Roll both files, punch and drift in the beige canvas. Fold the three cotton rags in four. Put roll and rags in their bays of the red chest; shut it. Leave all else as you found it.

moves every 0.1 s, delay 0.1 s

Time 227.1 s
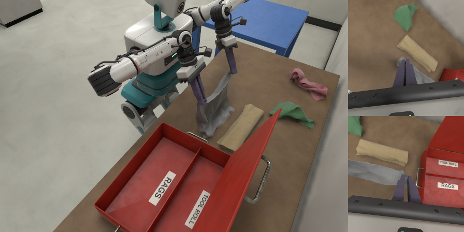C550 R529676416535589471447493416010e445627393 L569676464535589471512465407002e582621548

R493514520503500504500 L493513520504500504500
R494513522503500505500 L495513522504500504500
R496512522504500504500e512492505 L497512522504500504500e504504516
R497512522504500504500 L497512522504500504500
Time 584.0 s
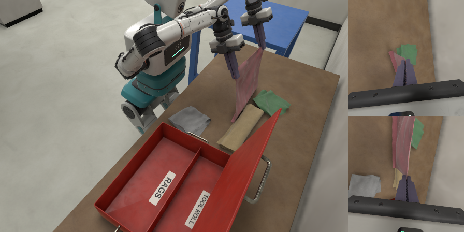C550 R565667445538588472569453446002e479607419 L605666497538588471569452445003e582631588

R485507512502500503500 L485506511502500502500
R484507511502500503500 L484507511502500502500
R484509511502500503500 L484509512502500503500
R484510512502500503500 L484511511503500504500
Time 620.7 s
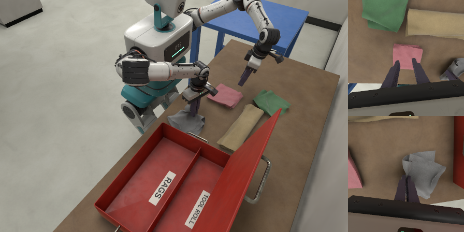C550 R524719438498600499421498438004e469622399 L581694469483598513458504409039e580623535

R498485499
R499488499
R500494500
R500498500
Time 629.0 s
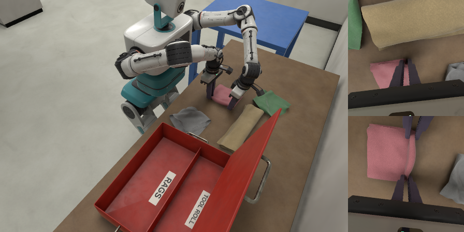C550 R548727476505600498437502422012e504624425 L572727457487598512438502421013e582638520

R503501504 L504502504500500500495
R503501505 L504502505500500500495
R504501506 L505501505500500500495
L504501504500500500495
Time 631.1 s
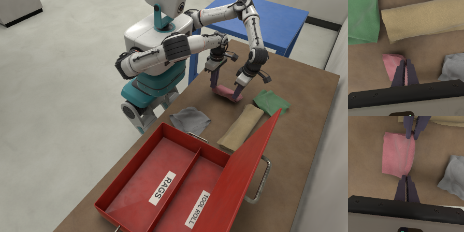C550 R551712480504600498437501422004e502619427 L576711461486598512438501421008e581631526

R502476502500497500500 L503475504500497499500e496487506
R502467503500497500500 L504467505500497500500e495484507
R502464503500497500500 L505464506501497500500e495486507
R503465503500497500500 L505465506501497500500e495488507
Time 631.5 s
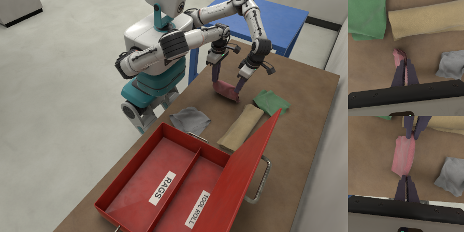C550 R552700481505600498440502420004e500617427 L577700463486598511441501419008e580626529

R502469502500496500500 L504469505500496500500e494489506
R500473499499491500500 L502473504499491500500e496490508
R498478496498486500500 L501477504499486501500e497491510
R497480494498485501500 L501480503499485501500e497491511
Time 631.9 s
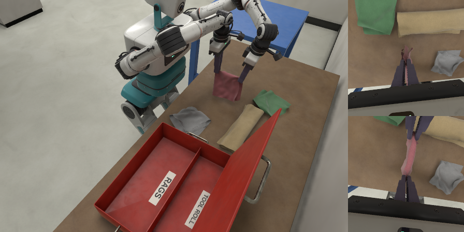C550 R552687481505600498449501414004e497614428 L578686465485598509450500413008e578621532

R495481491498485501500 L500482504499484500500e498491512
R494482488498484500500 L498483505498484500500e498490514
R493484487498484500500 L497483505498485501500
R492485486498484501500 L497484505498484501500
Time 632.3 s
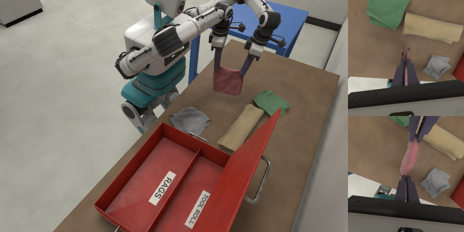C550 R550679477505600497469498405004e494613426 L578679466483599503470498405007e577617538

R492486485498484501500 L497486505499484501500e502498516
R492486484498485501500 L496486506499484500500e502498515
R492487485498485501500 L496487505499484500500e499495516
R493488486498484500500 L495488504498485501500e496492515
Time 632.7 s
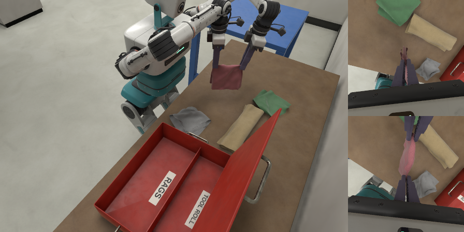C550 R546672470505600495495495400004e490613421 L576672469483598495497495400007e577615545

R494489486498484500500 L494489504498485501500
R495490486497484500500 L493490504498484500500e497495516
R496490487497484499500 L493490504498483499500e499498516
R497491487497484499500 L491490504498483499500
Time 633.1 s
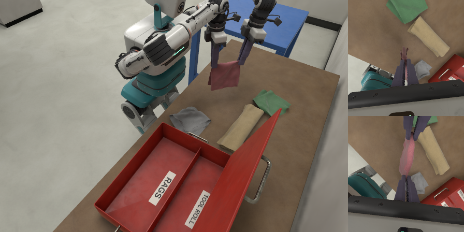C550 R544667464507599493520492402004e487614416 L574667471485598488521491403007e576612552

R497491485497483499500e492501492 L488490503498483499500
R497491485498483499500e491502491 L487491503498483499500e494493514
R497491485498483499500e492504490 L486492504498484499500e496497512
R499493485497483499500e493505491 L486492503498484499500e494495511
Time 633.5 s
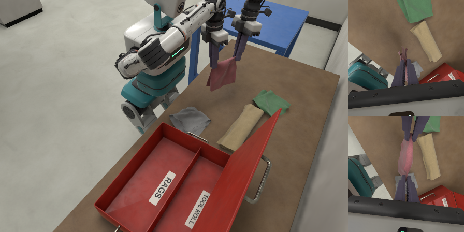C550 R542663457511599492545488411004e483615412 L568663472491598481546487412007e573609558

R500493486497484499500 L486492503498483499500e494495509
R499493488498484499500 L487493503498483499500e496497508
R499494489498483498500 L489494502498483499500e498498506
R499495490497483498500 L491495502498483499500e498498504
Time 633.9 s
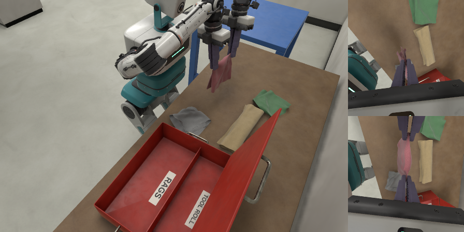C550 R542660451515599492565484426004e480617408 L563660474499597476566483427007e571607563

R500496492497485499500 L493496502498485499500
R500498496499491500500 L496498501499491500500
R500499499500497500500 L499499500500497500500
hold
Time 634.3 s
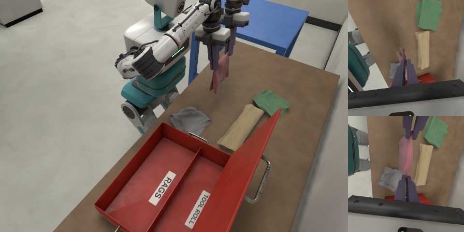C550 R542658449518598493577481440004e479619405 L560658474504597474578481441006e569606565

L500500500500500500500
hold
hold
hold
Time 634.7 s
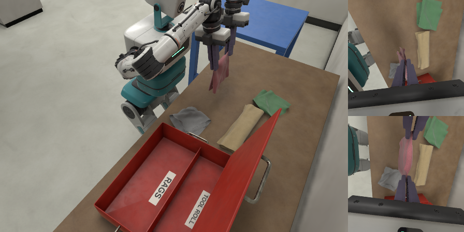C550 R542658449518598493577481440004e479619405 L560658474504597474578480441006e569606564

hold
hold
hold
hold
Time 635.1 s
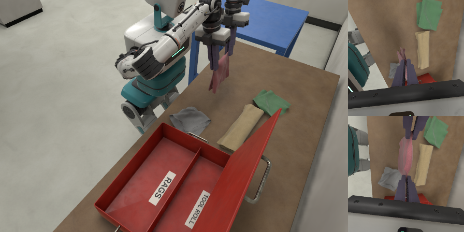C550 R542658449518598493577481440004e479619405 L560658474504597474578481441006e569606564

hold
hold
hold
B499500500
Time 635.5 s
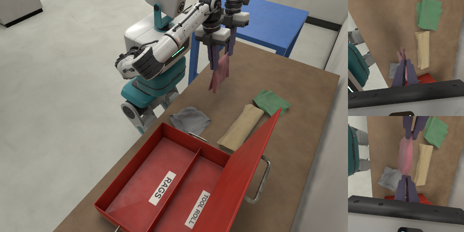C550 R542658449518598493577481440004e479619405 L560658474504597474578481441006e569606564

B490500500
B476500500
B461500500
B451500499
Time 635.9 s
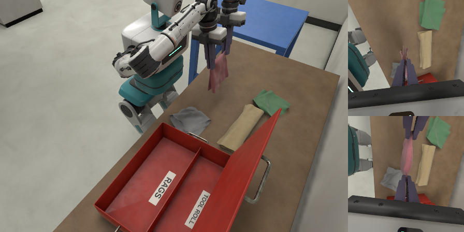C550 R537659452518598493577481439004e475619408 L555659478504597474578481441006e565606567

B446500499
B447500500
B453500500
B463500499
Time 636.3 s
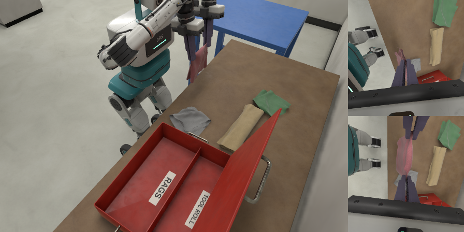C550 R517658467518598492577481440004e456619422 L535658492504596474578480441006e547606580

B478500499
B493500499
B501500496
B502500488
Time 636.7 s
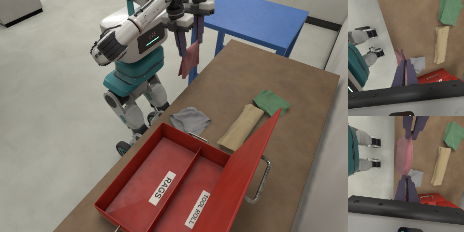C550 R510658471519598492577481439004e447619428 L528658496505596474578480440006e538606587

B500500480
B499500472
B499500465
R500501499 B500500459
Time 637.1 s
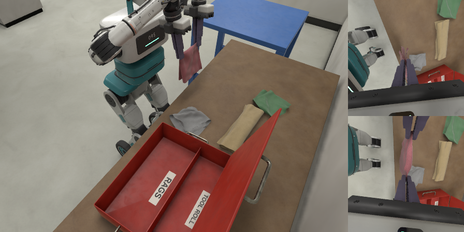C550 R506658467518598491574481435004e441619428 L526658491503596474574481436006e541606581

B500500453
B500500446
R499499500 L499500499 B500500440
B500500436
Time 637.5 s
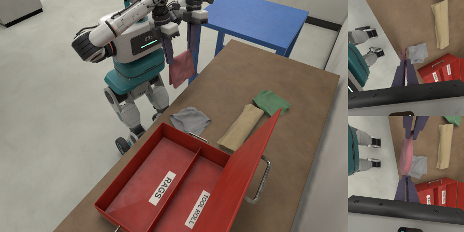C550 R493659457516598489562481424004e425619429 L517658478498597474563481424006e546606566

B499500432
B500500427
R499500500 B500500424
B500500422
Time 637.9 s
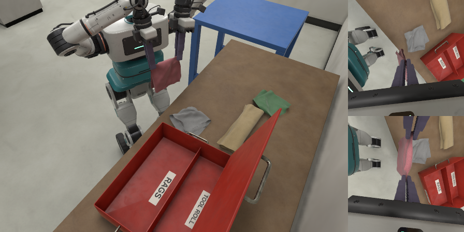C550 R474658449513598485544481412004e402619436 L502658463493597475545481413006e549606544

B500500420
B500500419
B500500419
B500500419
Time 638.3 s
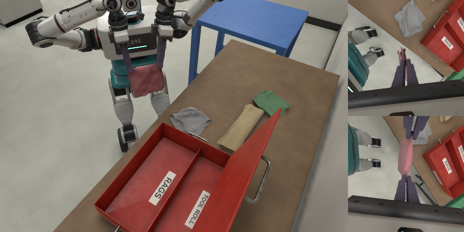C550 R451658444509598483521481404004e377619449 L481658451487597478522481404006e547606518

B500500420
B500500422
B500500424
B500500428
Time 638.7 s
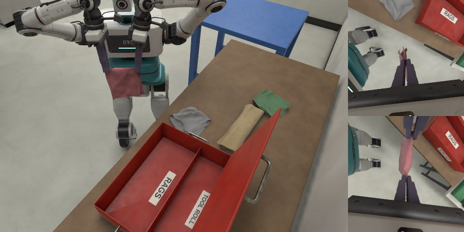C550 R427658444505598481496481402004e357619468 L458658444482597481498481402006e538606493

B500500432
B500500436
B500500441
B500500446
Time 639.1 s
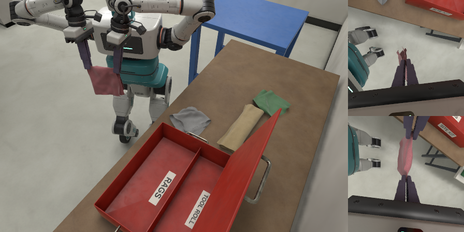C550 R408658450501598480476481405004e344619488 L438658443478597486478481404006e526606473

R501500500 B500500452
L501500500 B500500459
B500500466
B500500473
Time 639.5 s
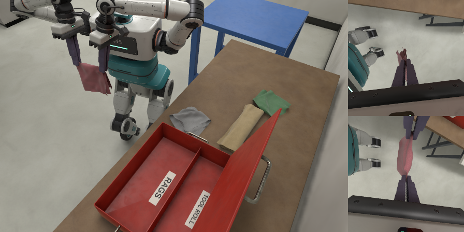C550 R396658456498598480463481409004e337619503 L425658445477597489464481409006e516606461

B500500481
B500500488
R501500499 L501499500 B501500495
B509500500
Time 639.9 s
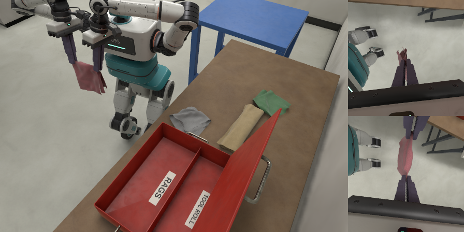C550 R391658458497598480458481411004e335619510 L420658446476597490460481411006e510606457

B524500501
B539500500
B548500500
B550500501
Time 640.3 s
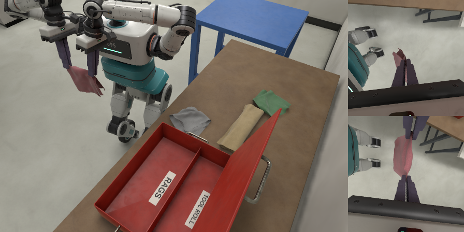C550 R387658447497598480458481411004e332619501 L416658435476596490460480411006e507606448

B545500501
B534500501
B519500500
L501499502 B506500502
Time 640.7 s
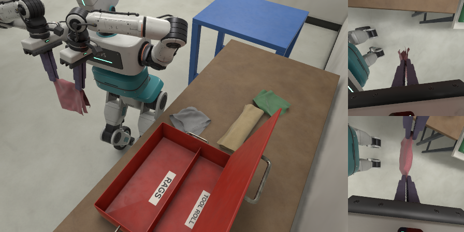C550 R380659429497598481459481411004e324619483 L409658417476597490460481410006e500606430

B501500509
B503500519
B508500529
L501501498 B513500539
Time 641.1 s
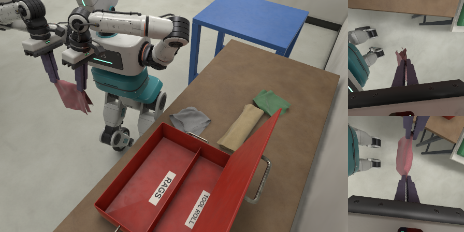C550 R383658427498598480462481409004e324619477 L412658416476597489464480409006e501606430

B516501547
R501500499 B517501555
B519501561
B521501567
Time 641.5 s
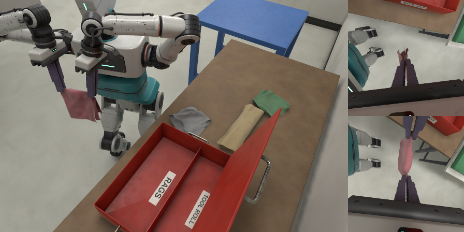C550 R395658413501598480477481405004e328619457 L425658407478596485478481404006e510606435

B522502572
R501500500500499500500 L501500500 B523502576
B524502578
R500500500 L500500500500499500500 B524501578
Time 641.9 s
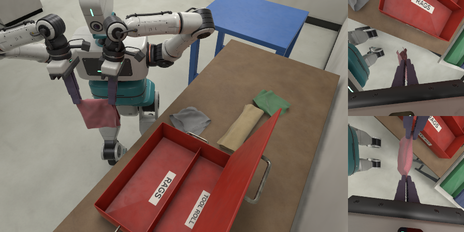C550 R415658398505598481500481402004e340619426 L446658399482596481500481402006e522606445

L500500500 B523501578
B523502576
B522502573
B521501569
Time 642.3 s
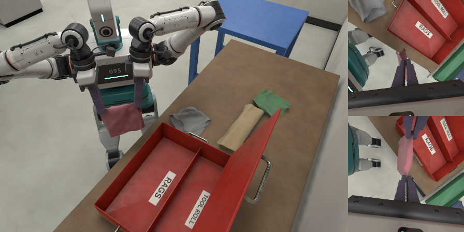C550 R439658387510598483523481405004e360619396 L470658396487596477524480405006e533606458

B520501564
L499500500 B518501557
B515501550
B512501541
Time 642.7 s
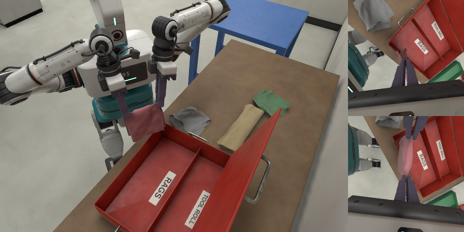C550 R460658383513598485541481411004e382619376 L488658397492596475542481411006e539606471

B510500532
R499500500 L499499500 B507500523
B504500513
R498500500500501500500 L499500500
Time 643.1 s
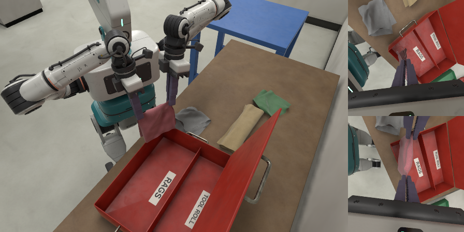C550 R470659382514598486549481415004e395619367 L497658399494596474550481415006e541606478

L499500500
hold
hold
hold
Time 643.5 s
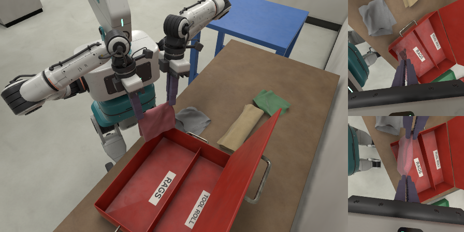C550 R470658382514598486548481414004e395619367 L497658399494596474550480415006e540606478

hold
hold
hold
hold
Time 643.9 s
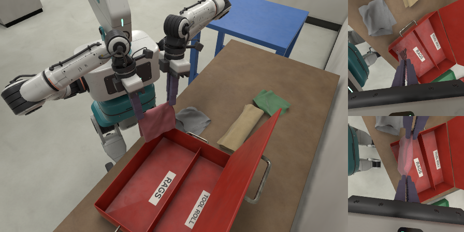C550 R470658382514598486548481414004e395619367 L497658399494596474550480415006e540606478

hold
hold
hold
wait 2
R493501493500495500500e489501499 L490501496500495500500e495498491
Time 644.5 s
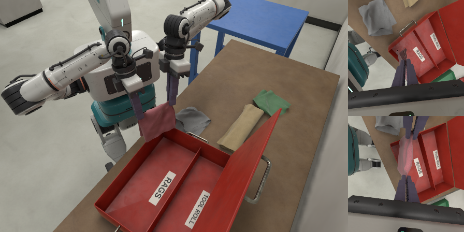C550 R470658382514598486548481414004e395619367 L497658399494596474550480415006e540606478

R487501485501489501500e479502497 L479501493501489501500e489496483
R482501480501487501500e477507494 L471502490501487501500
R481502478501487500500e478512492 L468502490501488501500
R480502477500487500500 L466502490501488501500e476493476
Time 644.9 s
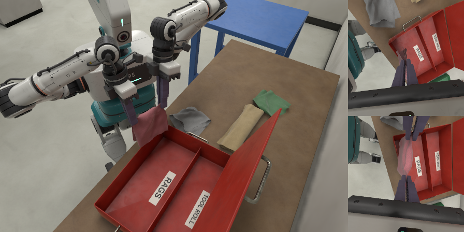C550 R464659376515598490561482423004e388621365 L487659395498597475562482424006e536604473

R478502475500487501500e477511495 L465502488501487501500e476496474
R478503474501487501500e476507499 L466503486501487501500
R478503475501487501500e478509498 L467503485500488501500
R478503476500487501500e482512497 L471503483500488501500e471498478
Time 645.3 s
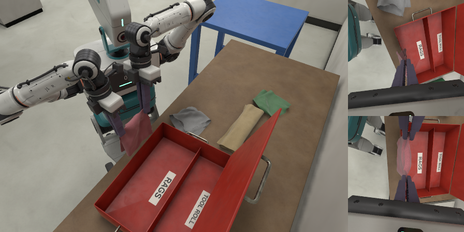C550 R455660365516599494575484436004e378626363 L472660390502597477576484437006e523600462

R480504476500488501500e484512497 L476504481501489501500e477506473
R482508475501493501500e484507501 L479509478501493502500e482510473
R482513475501498502500e485505502 L481514476
R483518475500500502500e487510499 L483518476500500502500
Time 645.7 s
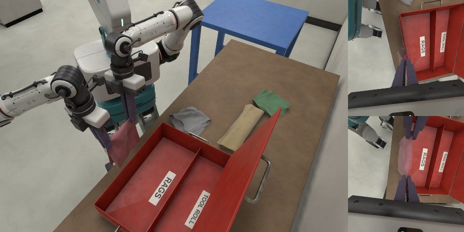C550 R446663354515599498584486447004e370630362 L462663381503598479584486448006e512602451

R484522475500500502500e489513497 L485522475501500503500
R487524476501500502500 L488524475501500503500
R491522477501500502500 L491522477
R498518476 L498518476500500501500
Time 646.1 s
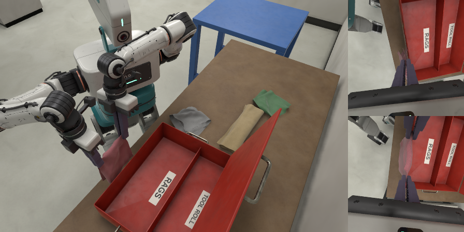C550 R439673343512599499584489447004e365636361 L455673370500598480584489447006e505608441

R506515474 L505515474
R513515472 L513515472
R518515472 L518515473
R520518476e519502495 L520517476499500499500
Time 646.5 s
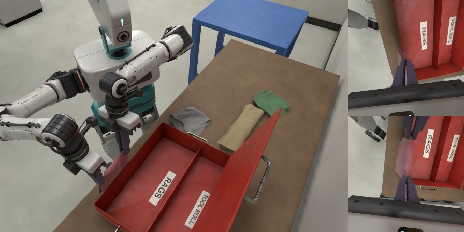C550 R443680331512599500584490447004e369639359 L459680358499598481584490447006e503616433

R520521479498500499500 L519520479498500498500e507518489
R519522482498500498500 L519523481498500498500e508517491
R519525483498500497500 L519525483498500498500
R519527485 L519527485
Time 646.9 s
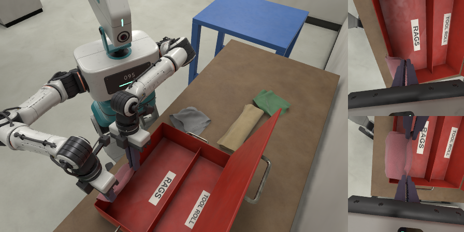C550 R451689322513599499584488447004e377641356 L467690349502598479584487447006e505624428

R518529488499500498500 L519529488499500499500
R518530489 L518530489499500499500
R517530491499500499500 L516530491e506512495
R514528492499500500500 L514528492500499500500
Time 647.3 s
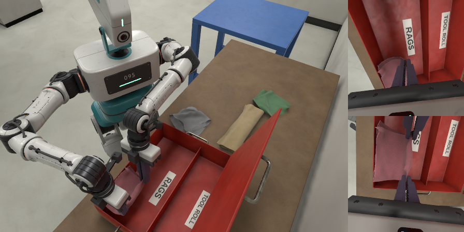C550 R458701317515599498584486448004e383647354 L474701344503597478584486447006e509631425

R512527493500500501500 L513526493500499501500
R511525493500500502500 L511525493501500502500
R510523494501500502500 L511523494501500502500
R510520494501500501500 L510520494501500502500
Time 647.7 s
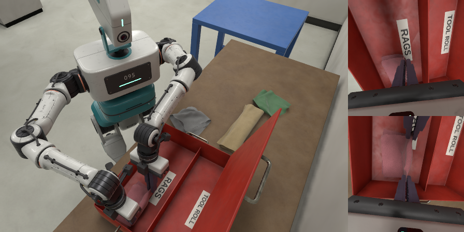C550 R465714314513599498584488448004e390652353 L481714341501598479584488447006e512637422

R511519494501500501500 L510518494501500502500
R510516494501500502500 L509516494501500502500
R507513495500500502500 L508513495501500502500
R504507498 L504507498
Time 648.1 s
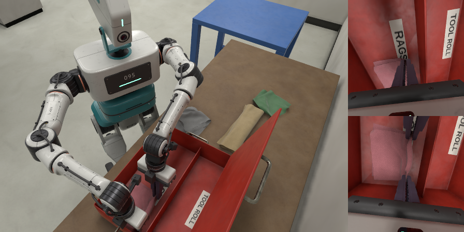C550 R469722311511599500585491447004e399657353 L485722338498598481584491447006e513644420

hold
hold
hold
R500500499500500500504 L500500500500500500510
hold
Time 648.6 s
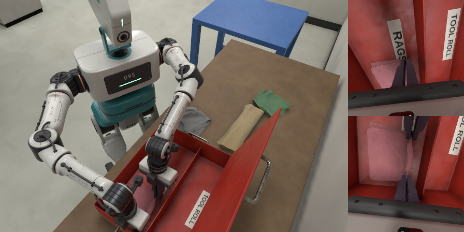C550 R470723311510599500585491447004e400657353 L486723338498598481584492447006e514646420

R501501499500500500509 L501500499500500500507
hold
R501501499500500500513 L501501499500500500503
hold
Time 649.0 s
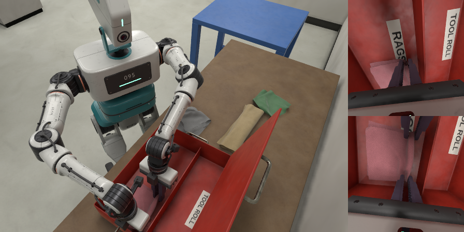C550 R470723310510599500585491447013e401658353 L486723337498598481584492447016e514646420

R501500500 L501500500500500500507
R502497500500500501500 L501497499
R502493499 L501494499
R502488499 L501489499501500501500e497494502
